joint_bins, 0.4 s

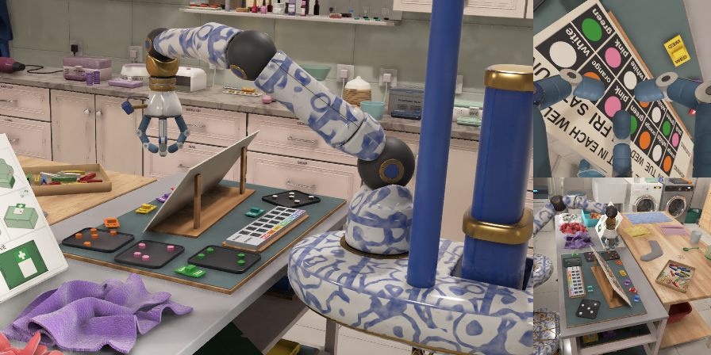R joints -28 51 -64 71 44 85 27, 601 -48 184, -2 1 -100, 52 -85 -2, 29, tips 0 -26 133, 18 10 133, -18 10 133. Torso joints 485. Base. Camera -312 1440 608, 39 -88 -26, -91 -41 4

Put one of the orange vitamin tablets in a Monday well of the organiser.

116 150 121 119 149 127 221 40 128 129 127 125 127 126 130 127 126 128 128 128 128
